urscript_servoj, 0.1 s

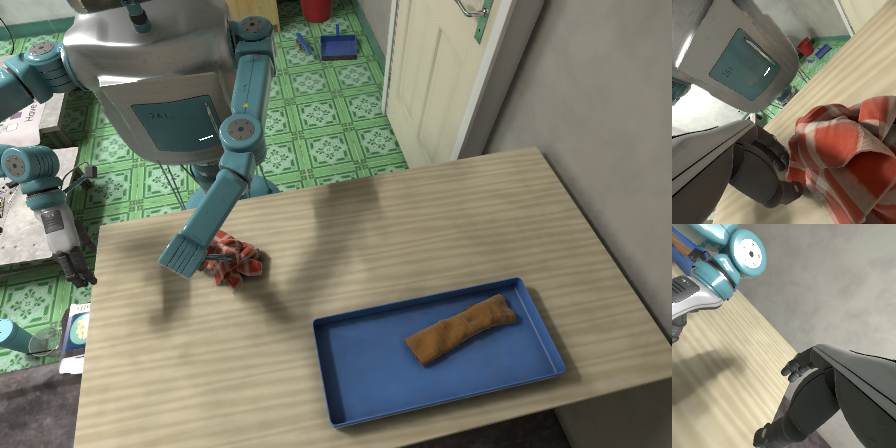R joints 106 52 -89 121 -129 70 -113, 571 -173 132, 17 3 -99, 97 16 17, 78, tips 15 0 124, 21 93 125, 4 93 125. L joints 95 -5 -87 30 115 -106 -133, 537 19 19, 1 -12 -99, 98 18 -2, 27, tips 15 -26 125, 21 -67 126, 4 -68 126. Torso joints 190. Base. Camera 1053 276 877, -54 9 -84, 19 98 -2
servoj([1.8498, 0.9053, -1.5469, 2.1122, -2.2568, 1.2224, -1.9752]) # right
rq_move(47) # right
set_thumb([0.015, 0.000, 0.124]) # right
set_index([0.021, 0.093, 0.125]) # right
set_middle([0.004, 0.093, 0.125]) # right
servoj([1.6604, -0.0936, -1.5246, 0.5189, 2.0024, -1.8545, -2.3285]) # left
rq_move(185) # left
set_thumb([0.015, -0.026, 0.125]) # left
set_index([0.021, -0.067, 0.126]) # left
set_middle([0.004, -0.068, 0.126]) # left
set_torso([0.190])
set_base([0.000, 0.000, 0.0000])

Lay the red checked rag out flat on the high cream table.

servoj([1.8491, 0.9053, -1.5472, 2.1114, -2.2570, 1.2213, -1.9754]) # right
servoj([1.6589, -0.1032, -1.5288, 0.5015, 2.0018, -1.8530, -2.3357]) # left
rq_move(184) # left
set_thumb([0.016, -0.026, 0.125]) # left
